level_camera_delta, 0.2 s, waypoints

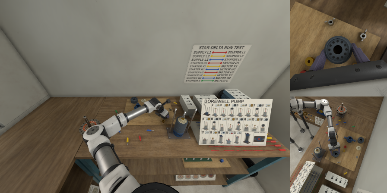R 157 589 554, 42 82 38, 65 2 -76, 69. Base. Camera 623, 0 59 80, 100 0 0

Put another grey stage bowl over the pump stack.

R520416481500500499487 B500500500
